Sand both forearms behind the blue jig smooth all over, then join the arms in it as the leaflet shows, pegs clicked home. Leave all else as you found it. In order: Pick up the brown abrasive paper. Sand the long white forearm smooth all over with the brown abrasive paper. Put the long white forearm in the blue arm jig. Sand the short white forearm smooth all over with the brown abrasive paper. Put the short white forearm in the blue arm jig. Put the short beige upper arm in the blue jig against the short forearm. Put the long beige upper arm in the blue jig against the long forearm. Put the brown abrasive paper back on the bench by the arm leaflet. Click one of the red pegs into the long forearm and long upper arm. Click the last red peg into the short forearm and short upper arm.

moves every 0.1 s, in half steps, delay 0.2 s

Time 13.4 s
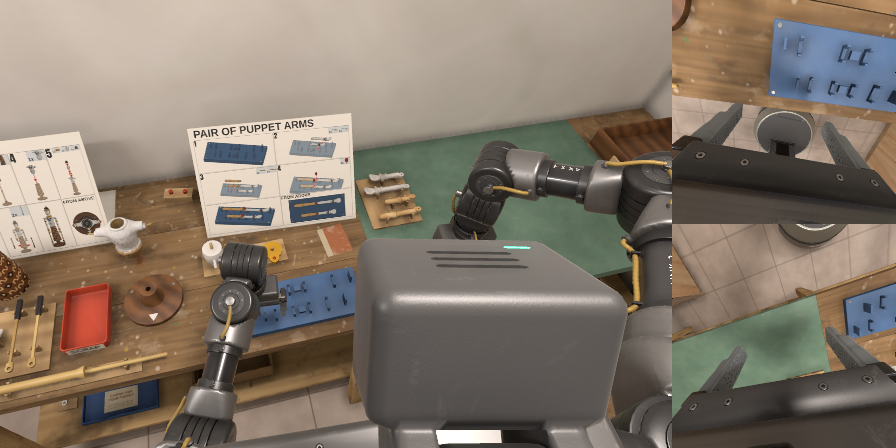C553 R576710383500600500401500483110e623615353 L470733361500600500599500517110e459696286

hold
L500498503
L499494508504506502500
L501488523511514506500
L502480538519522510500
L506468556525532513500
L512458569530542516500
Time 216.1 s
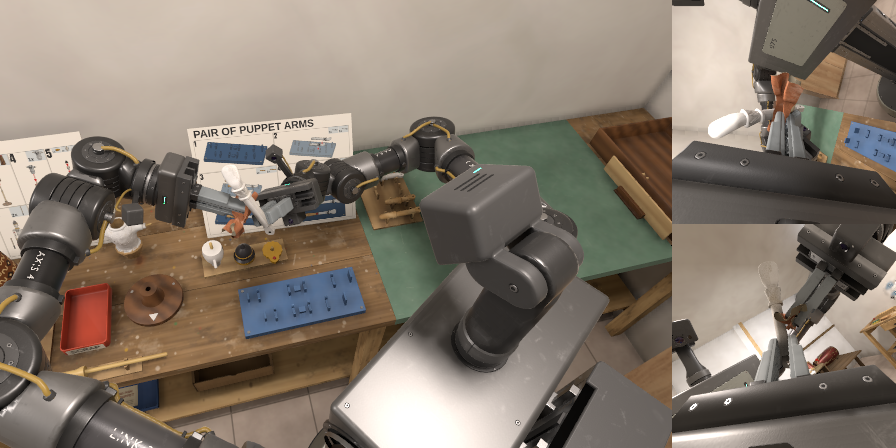C553 R480644360468452418411544509014e566675441 L474640362596527490472596493002e418624290

L503498479
L503496482
L504500510
hold
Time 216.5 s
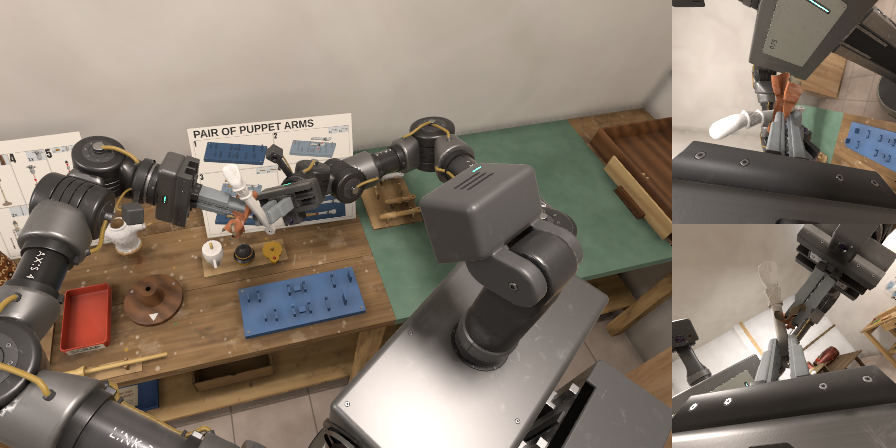C553 R481644360468452418411544509014e566675441 L474640360596527490472596493002e418624288

L503500495
L504498483
L504500505
hold
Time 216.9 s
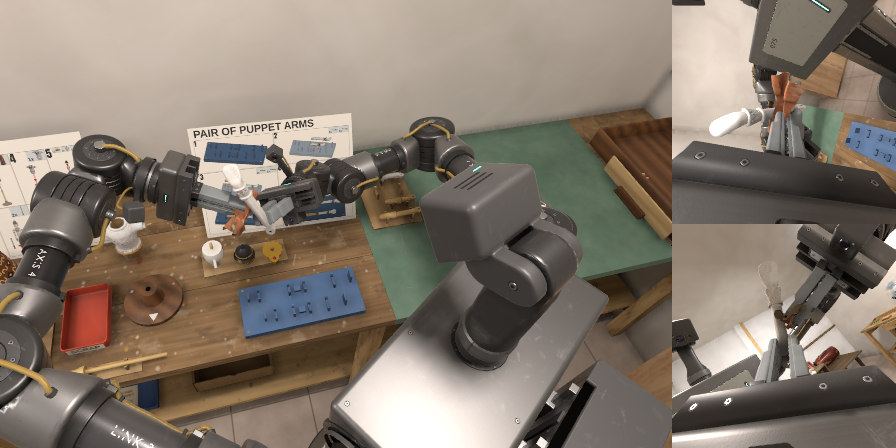C553 R481645361468452418411544509014e566675441 L474640361596527490472596493002e418624288

L505500493
L504498486
L504500507
L505502514
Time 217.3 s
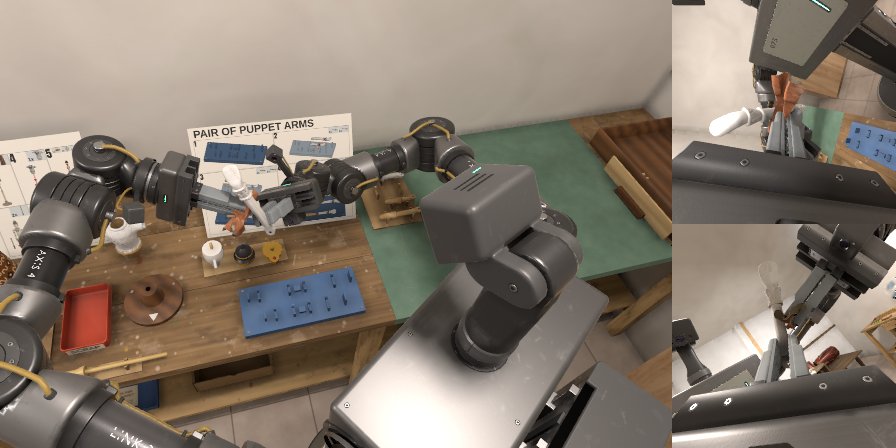C553 R481645361468452418410544509014e566675441 L474640361596527490472596493002e418624288

L505500490
L504498483
L504500507
hold
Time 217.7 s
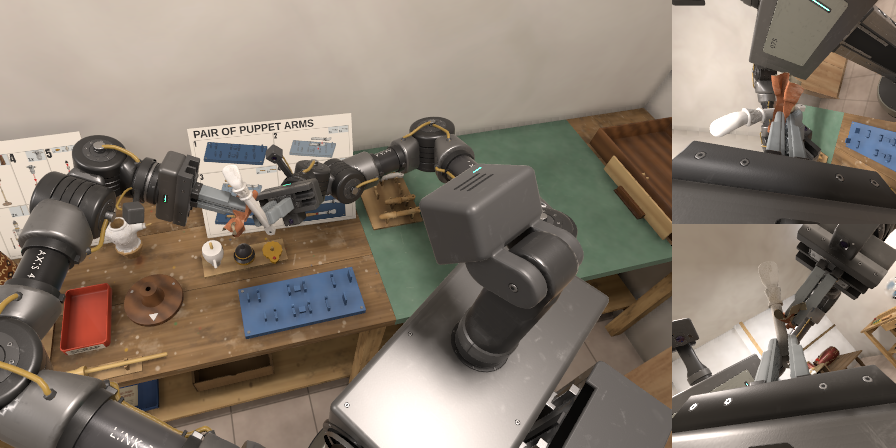C553 R481644361468452418410544509014e566675441 L474640361596527490473596493002e418624288

L505500493
hold
L505500506
L505502514
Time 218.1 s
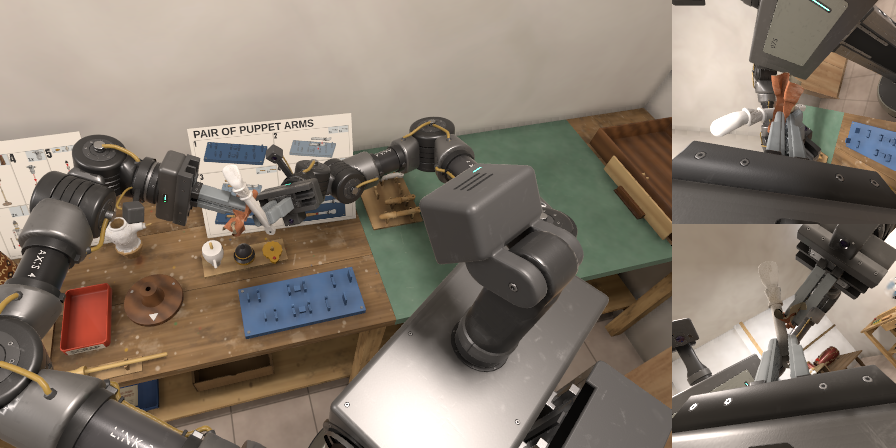C553 R481644361468452418410544509014e566675441 L474640361596527490472596493002e418624288

L505500493
hold
L505500506
L505502514
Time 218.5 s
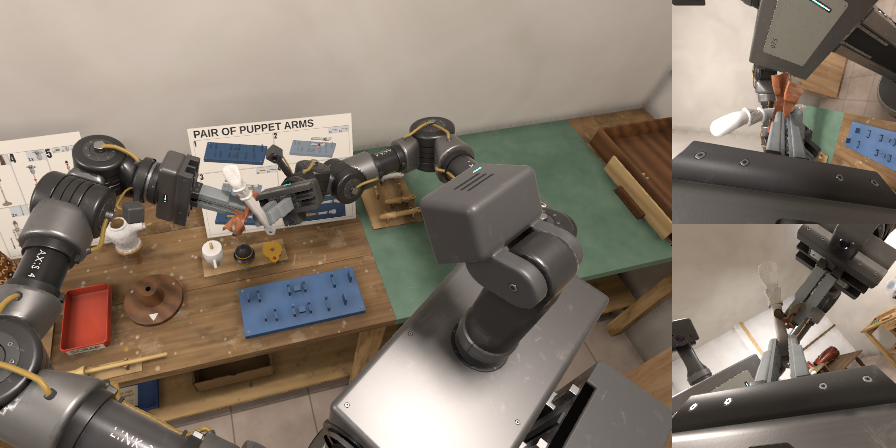C553 R481644361468452418410544509014e566675441 L474640361596527490473596493002e418624288

L503500492
L504500486
L505500509
L505502514
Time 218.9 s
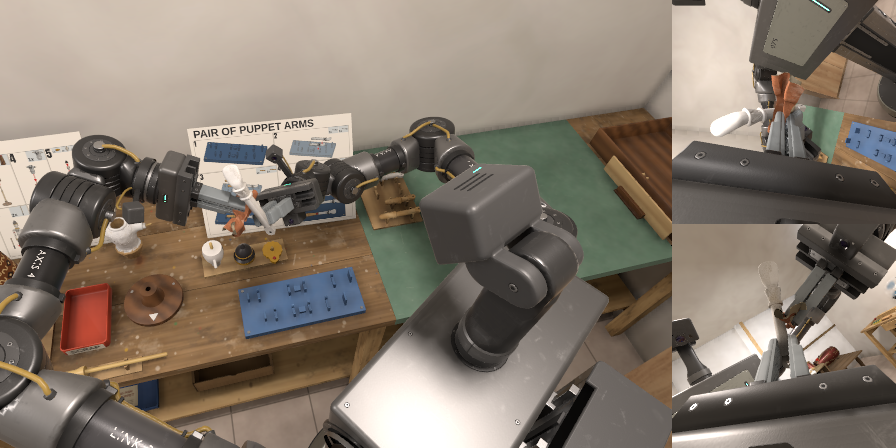C553 R481645361468452418410544509014e566675441 L474640361596527490473596493002e418624288

L505500490
L504500483
L504500507
L505502514
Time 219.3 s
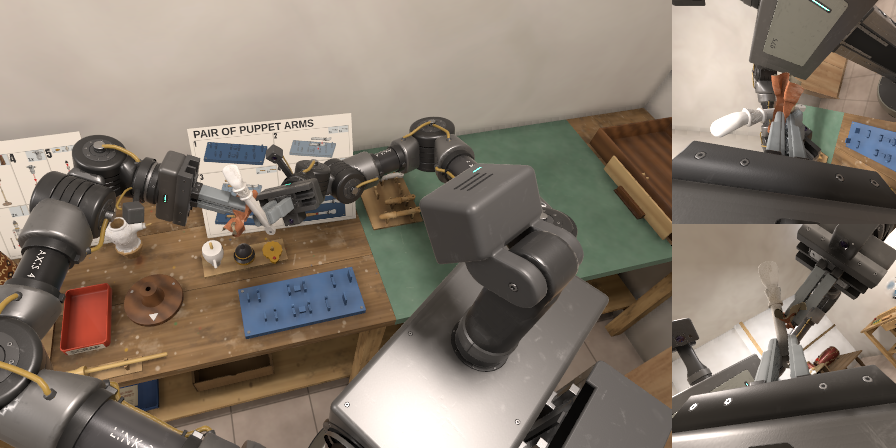C553 R481644361468452418410544509014e566675441 L474640361596527490473596493002e418624288

L505500493
hold
L504500507
L505502514
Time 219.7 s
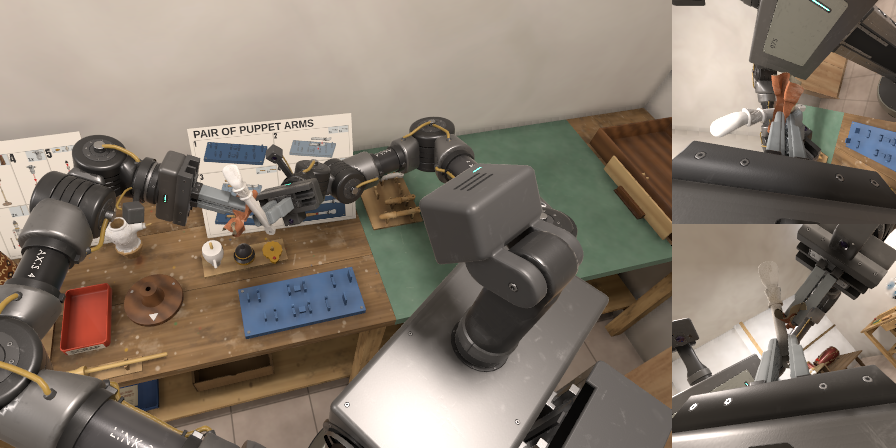C553 R481645361468452418410544509014e566675441 L474640361596527490473596493002e418624288

L505500493
hold
L504500507
L505502514
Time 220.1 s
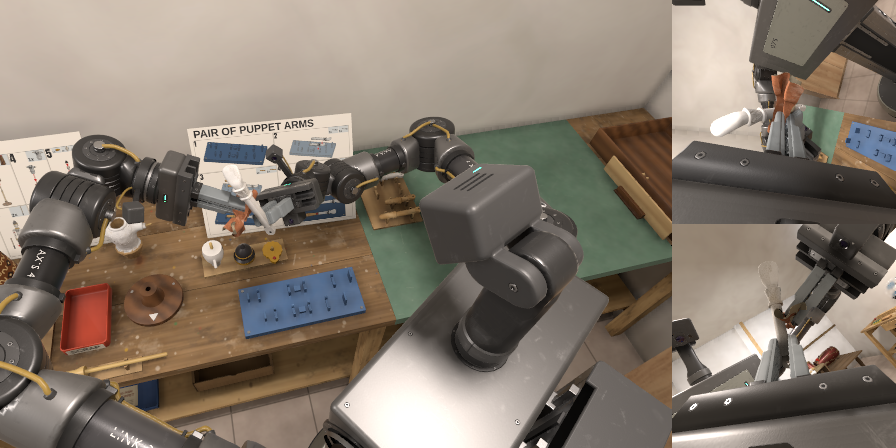C553 R481645361468452418410544509014e566675441 L474640361596527490473596493002e418624288

L506502492
L505500485
L504502507
L505502514
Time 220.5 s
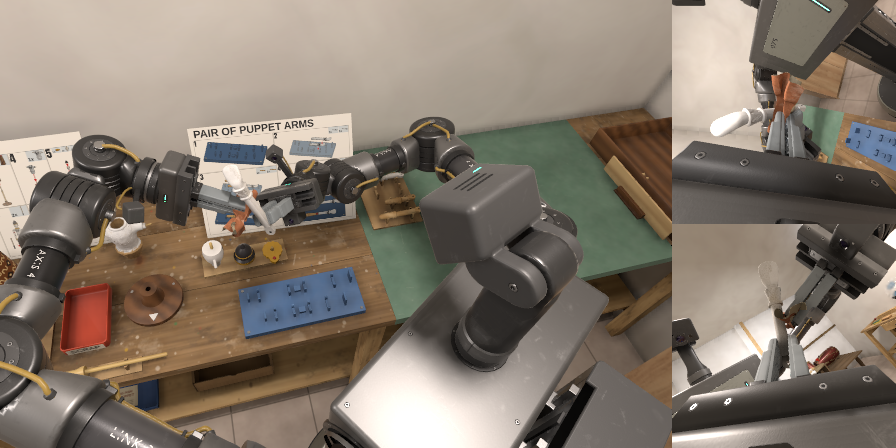C553 R481644361468452418410544509014e566675441 L475640361596527490472596493002e418624288

L505500490
L504498483
L504500507
L506502522
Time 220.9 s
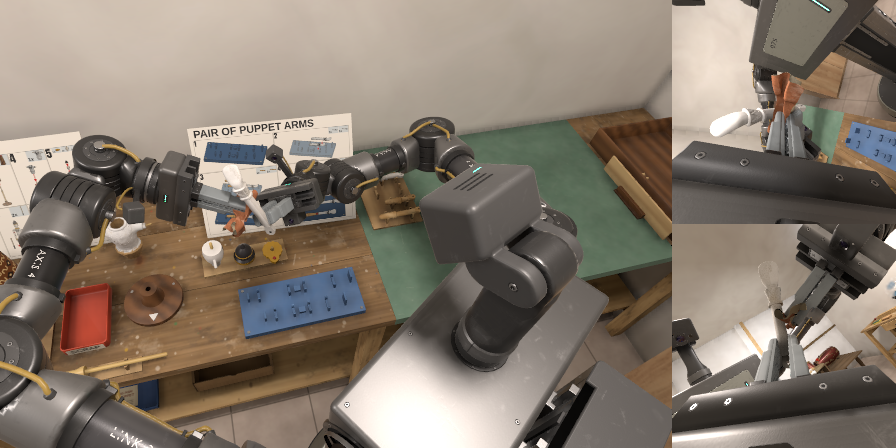C553 R481644361469452418410544509014e566675441 L474640361596527490473596493002e418624288

L506502510
L505500493
hold
L502500490
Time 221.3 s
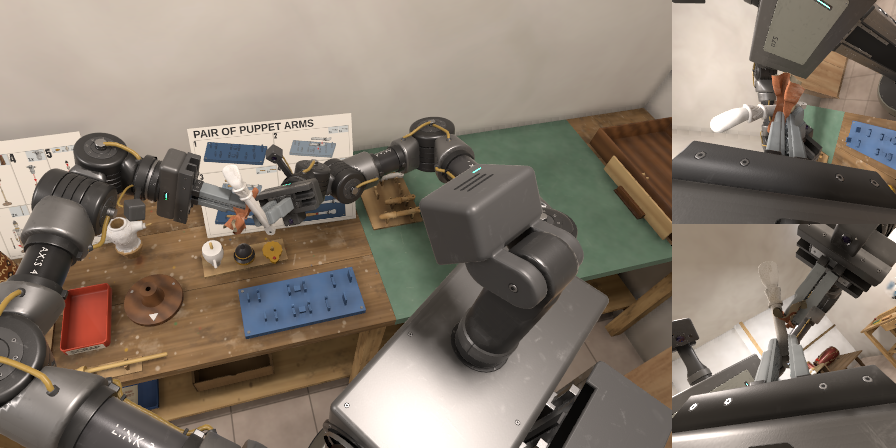C553 R481644361468452418410544509014e566675441 L475640363596527490472596493002e418624290

hold
hold
hold
hold
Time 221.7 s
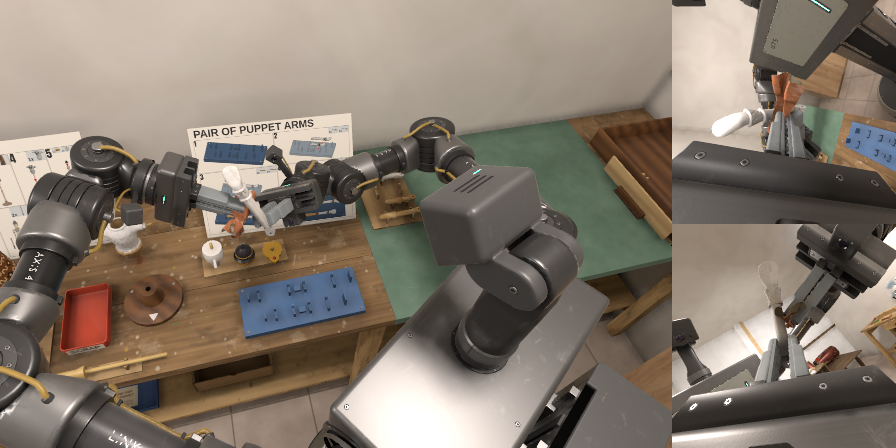C553 R481644360468452418411544509014e566675441 L474640362596527490473596493002e418624290

hold
hold
L507502508
L506502513
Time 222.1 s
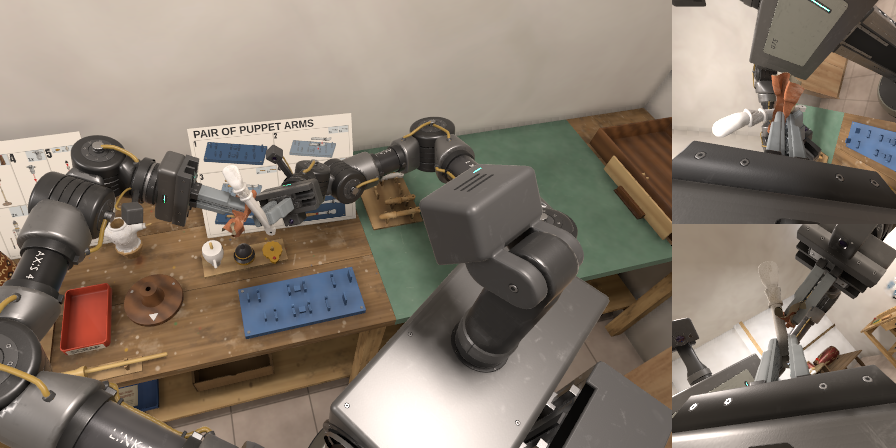C553 R481644360468452418411544509014e566675441 L474640362596527490473596493002e418624290

L505502493
L502498472
L503500492
L504502523
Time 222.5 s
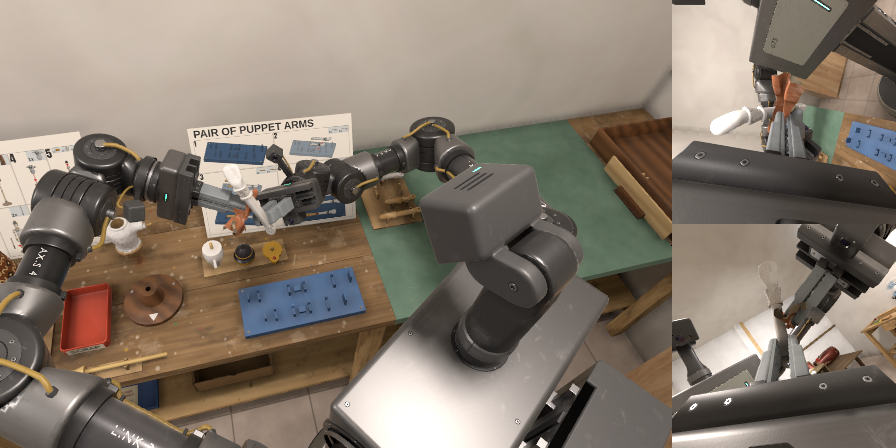C553 R481644361468452418410544509014e566675441 L475640361596527490472596493002e418624288

L505502512
L505500482
L505500490
L505502517
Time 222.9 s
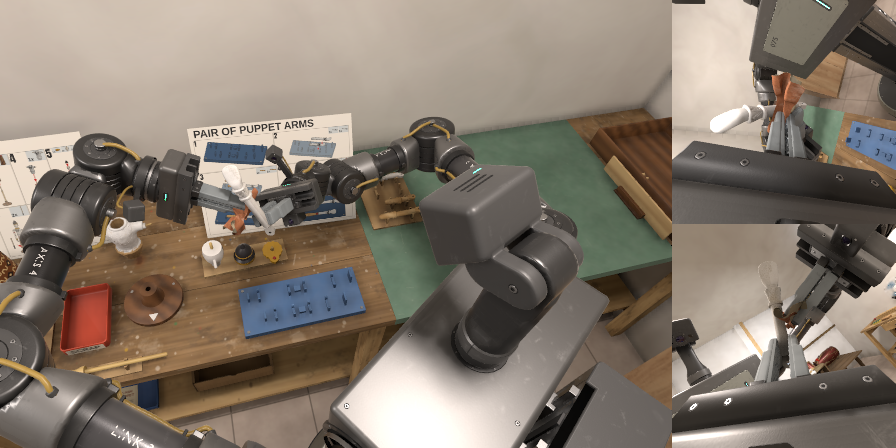C553 R481645361468452418410544509014e566675441 L475640362596527490472596493002e418624289

L504500507
L503500482
L505500493
L506502519
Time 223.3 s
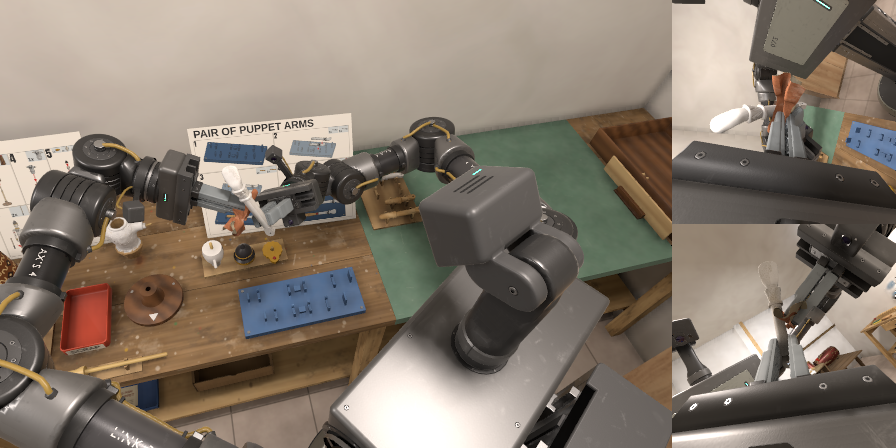C553 R481644361469452418410544509014e566675441 L475640362596527490473596493002e418624289

L505500506
L503500479
L503500492
L504502520
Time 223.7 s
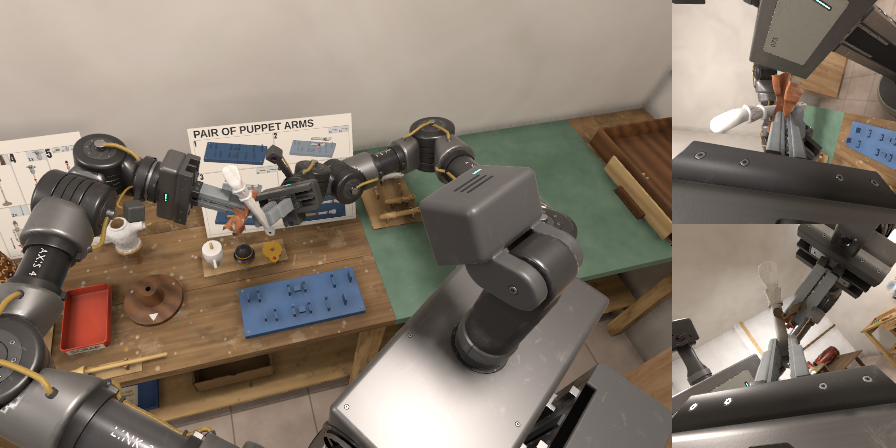C553 R481644361469452418410544509014e566675441 L475640361596527490472596493002e418624289

L505502509
L504500480
L503500492
L506500519
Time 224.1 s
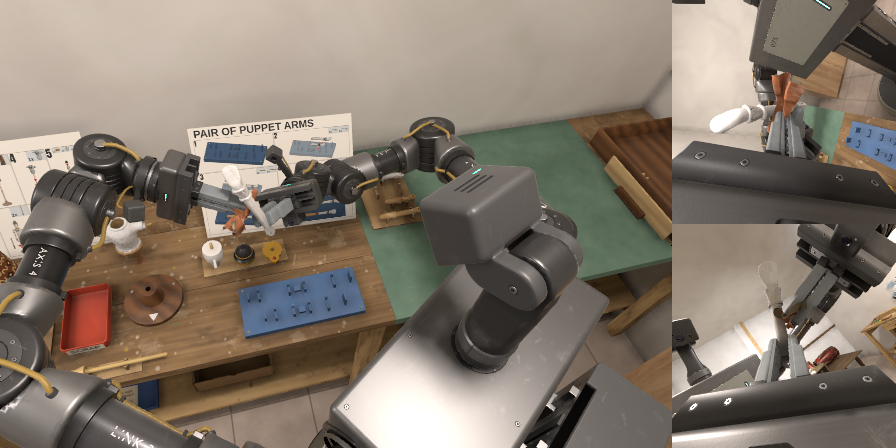C553 R481644361468452418410544509014e566675441 L475640362596527490472596493002e418624289

L504502507
L504500480
L503500492
L506502519
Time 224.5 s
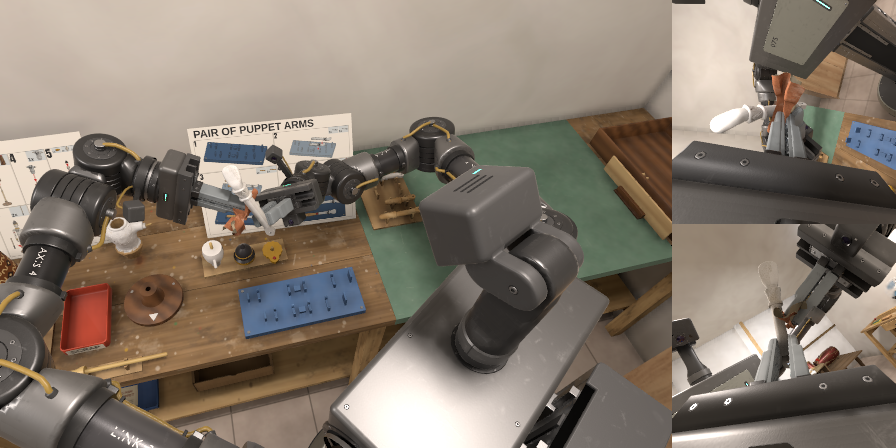C553 R481644361468452418410544509014e566675441 L475640362596527490472596493002e418624289

L504500507
L504500480
L503500492
L506502519
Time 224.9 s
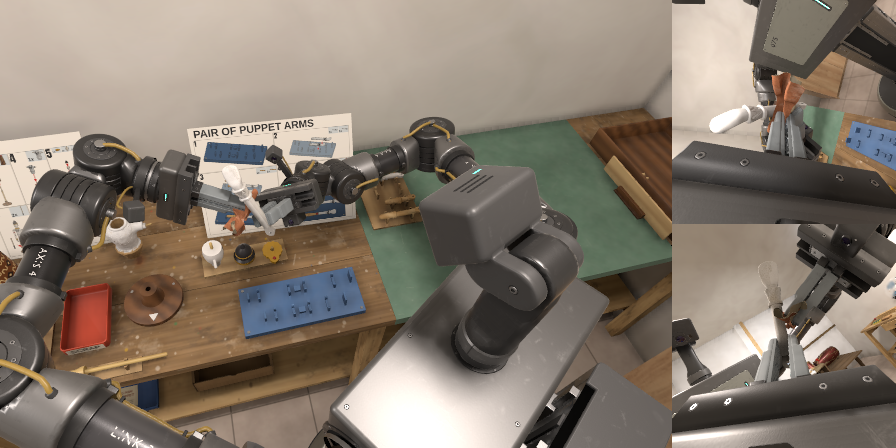C553 R481644361468452418410544509014e566675441 L475640361596527490472596493002e418624289

L505500509
L504500480
L503500492
L506502519
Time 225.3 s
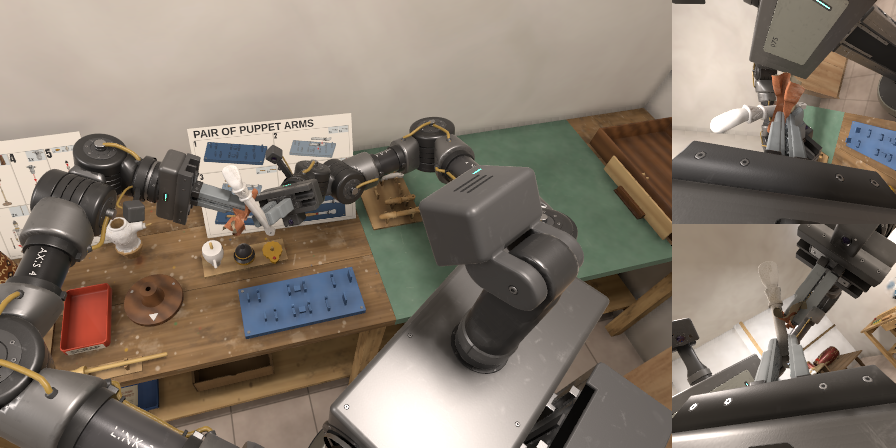C553 R481644361469452418410544509014e566675441 L475640362596527490472596493002e418624289

L504500507
L504500480
L503500492
L506502522
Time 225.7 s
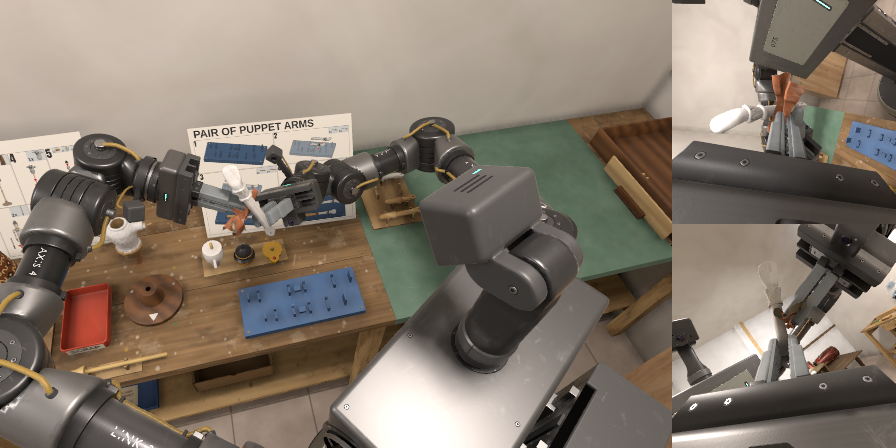C553 R481644361468452418410544509014e566675441 L475640361596527490472596493002e418624289

L506502522
L506502500
L504500486
hold
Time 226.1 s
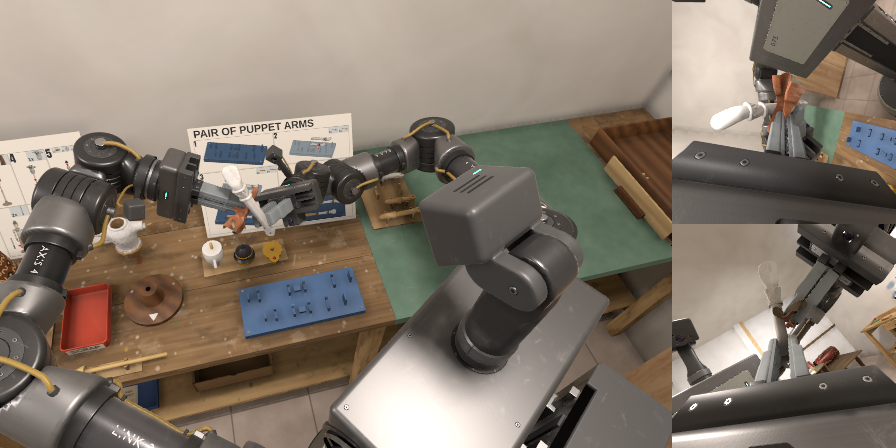C553 R481644361468452418410544509014e566675441 L475640363596527490472596493002e419624291

hold
hold
hold
hold
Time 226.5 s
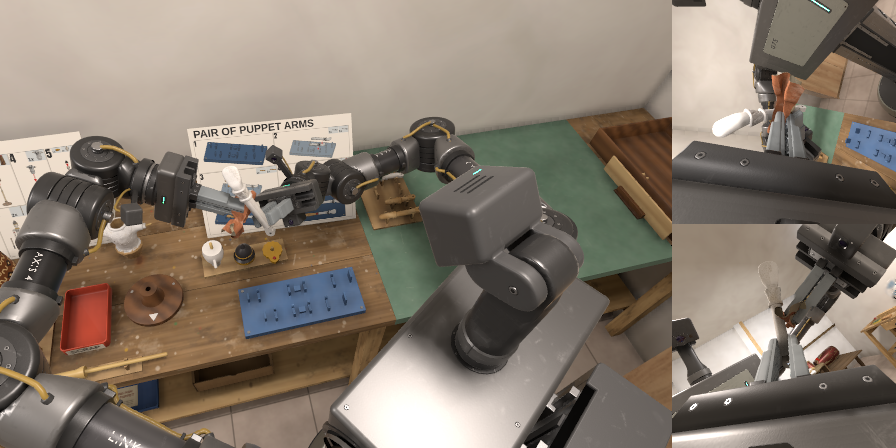C553 R481644360468452418410544509014e566675441 L474640361596527490473596494002e418624290

L499506498500500500500
L490512498500500497500
L486516499499498490500
L484518500498498483500
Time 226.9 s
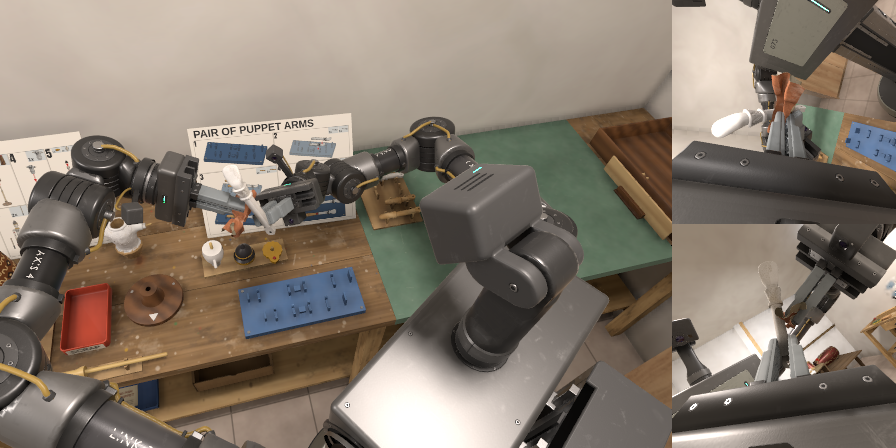C553 R480644360468452418411544509014e566675441 L474641362596526490473596493002e418625290

L487514501498498483500
L492510499499498487500
hold
L502502499500500497500
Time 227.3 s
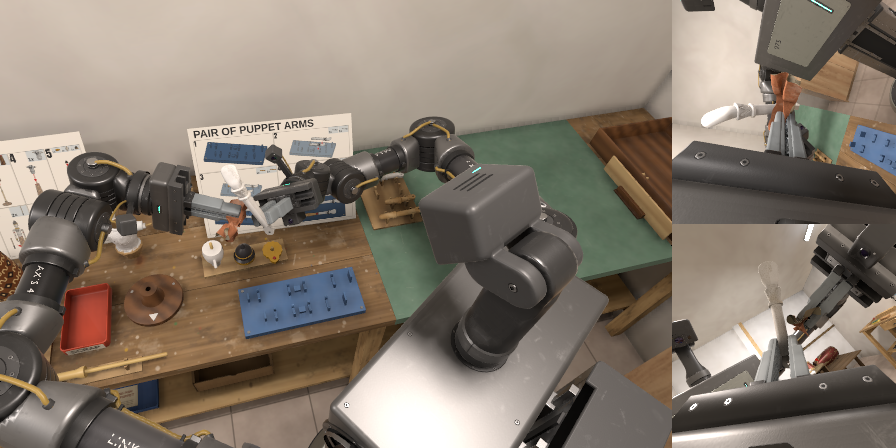C553 R480644360468452418411544509014e566675441 L471643362598516491483598492002e416633289

hold
hold
hold
hold
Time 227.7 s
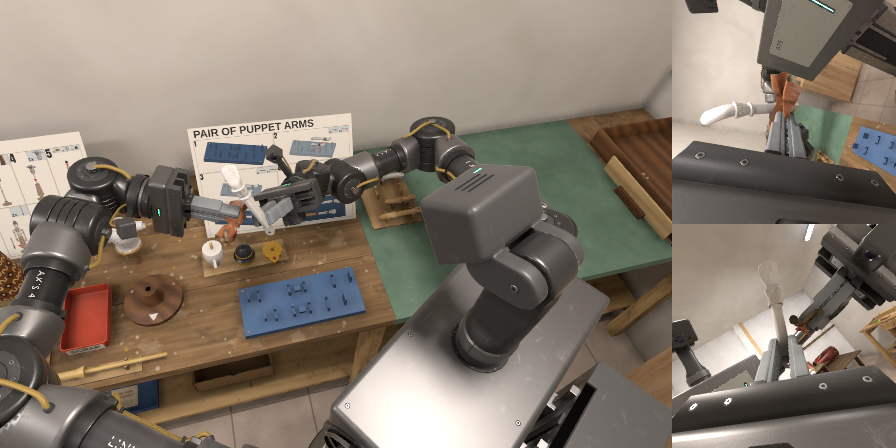C553 R480644360468452418411544509014e566675441 L471644362598515491484598492002e416634289

hold
R520514514507502496500 L457494503497498500500
R546534534518506490500 L419492510492494499500
R585562564535512483500 L415502518473480497500
R616584584547516475500e686410537 L447520525454468495500
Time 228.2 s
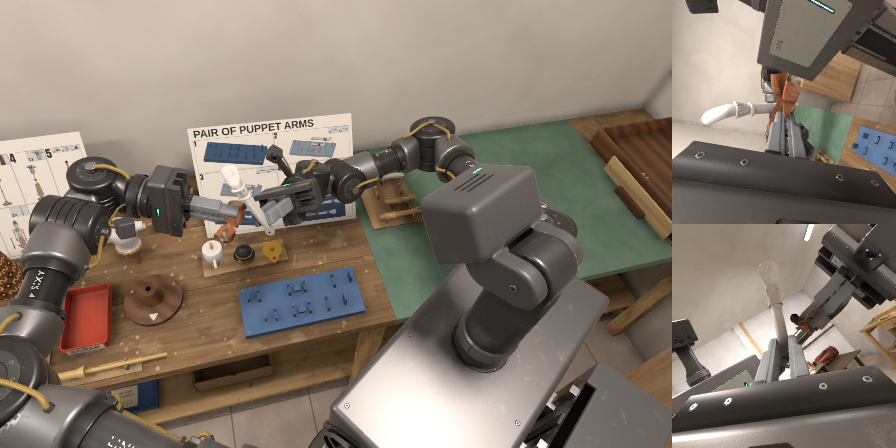C553 R482646362466455417412546512014e572673443 L466643362599515492484598491002e416634289

R639598601554518471500 L469532525441458496500
R643600603556518470500 L477534523438454496500
R643602606557518468500 L476536521436452497500
R643604609559518467500 L472540522435452496500
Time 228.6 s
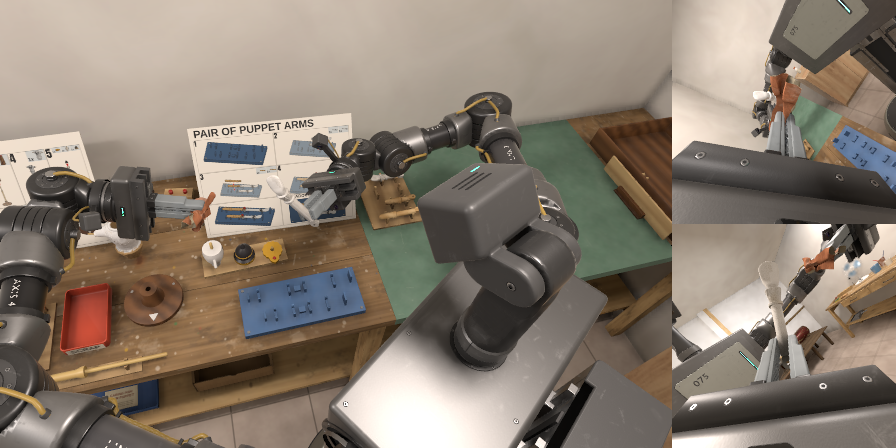C553 R505663379451488414423552536014e610656447 L456647367599513509492591459002e414638284

R641604610559516467500 L470540524437454494500
R645604615558518466500 L471542525437454494500
R647604616558518466500 L471542525435454496500
R648602618558518466500 L472542522435454496500
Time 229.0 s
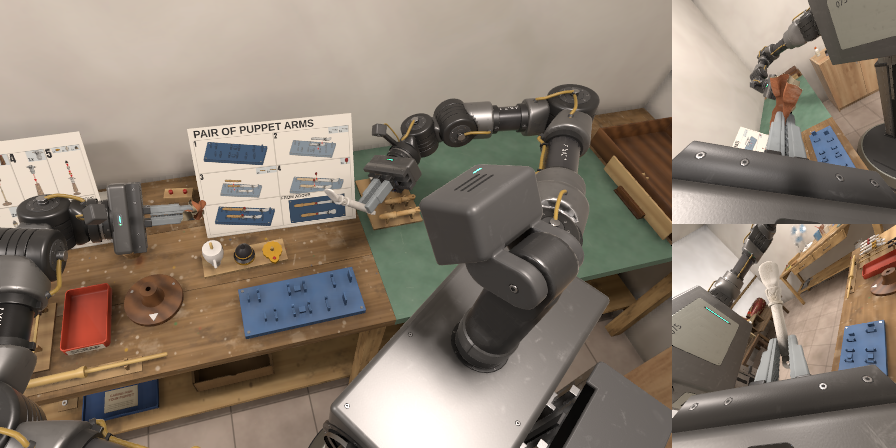C553 R532683400442531424440547565014e641648436 L450655371592518534515565425002e412641277

R648602618558518466500 L467542521435452496500
R644600622556518467500 L463544519435452496500
R620594631553516470500 L460544519435454496500
R584586645547514472500 L460544519436454497500
